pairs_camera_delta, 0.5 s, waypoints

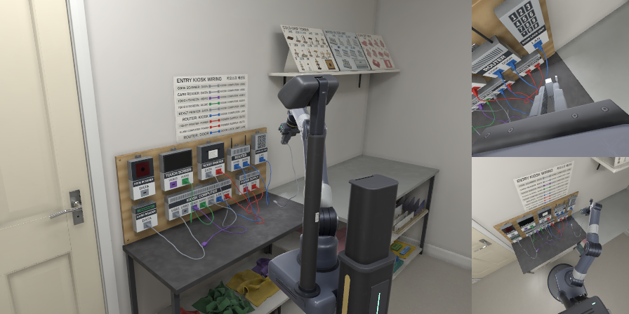R 267 -85 1862, -21 70 68, 91 -12 40, 15. Base. Camera 820, 0 -96 -27

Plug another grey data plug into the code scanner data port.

position x=-3 y=-185 z=-89 rotation rx=+27.4 ry=-4.8 rz=+12.2 grip=-15 | base forward=+0 left=+0 turn_left=+0.0
